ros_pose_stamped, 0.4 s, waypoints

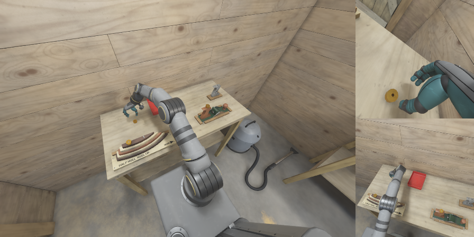R 615 167 951, 0 0 -100, 34 94 0, 43, tips 13 12 105, 18 67 106, 3 67 105. Base. Camera 9 125 1554, 57 -28 -77, -44 -90 0
pose: {position: {x: 0.6149, y: 0.1674, z: 0.9510}, orientation: {x: -0.172, y: -0.985, z: 0.000, w: 0.001}}
gripper: {position: 0.0430}
thumb: {thumb_x: 0.0127, thumb_y: 0.0116, thumb_z: 0.1046}
index: {index_x: 0.0182, index_y: 0.0673, index_z: 0.1057}
middle: {middle_x: 0.0033, middle_y: 0.0671, middle_z: 0.1054}
base: {forward: 0.0000, left: 0.0000, turn_left: 0.000}

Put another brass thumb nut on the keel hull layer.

pose: {position: {x: 0.6041, y: 0.1693, z: 0.9034}, orientation: {x: -0.172, y: -0.985, z: 0.000, w: 0.001}}
gripper: {position: 0.0408}
thumb: {thumb_x: 0.0127, thumb_y: 0.0136, thumb_z: 0.1046}
index: {index_x: 0.0182, index_y: 0.0653, index_z: 0.1058}
middle: {middle_x: 0.0033, middle_y: 0.0651, middle_z: 0.1054}
base: {forward: -0.0002, left: 0.0002, turn_left: 0.001}
